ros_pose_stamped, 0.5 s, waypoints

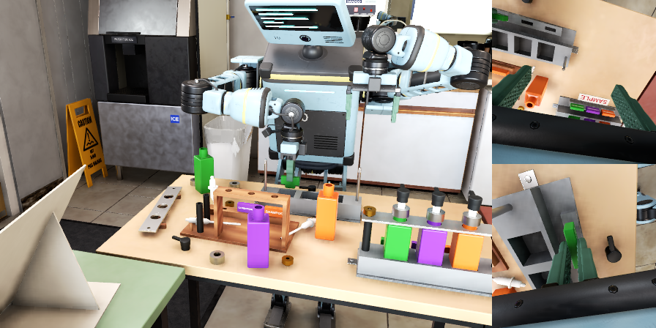R 409 -21 79, 0 0 -100, -100 3 0, 11. L 441 201 291, -1 0 -100, 0 100 0, 110. Base. Camera 1664 152 576, -91 -23 -34, -24 97 0
right_pose: {position: {x: 0.4088, y: -0.0212, z: 0.0785}, orientation: {x: 0.695, y: -0.719, z: 0.000, w: 0.001}}
right_gripper: {position: 0.0105}
left_pose: {position: {x: 0.4407, y: 0.2008, z: 0.2912}, orientation: {x: 0.001, y: -1.000, z: -0.001, w: 0.003}}
left_gripper: {position: 0.1100}
base: {forward: 0.0000, left: 0.0000, turn_left: 0.000}

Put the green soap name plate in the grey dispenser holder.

right_pose: {position: {x: 0.4093, y: -0.0213, z: 0.0688}, orientation: {x: 0.700, y: -0.715, z: -0.002, w: 0.000}}
right_gripper: {position: 0.0000}
left_pose: {position: {x: 0.4407, y: 0.2009, z: 0.2910}, orientation: {x: 0.001, y: -1.000, z: -0.001, w: 0.003}}
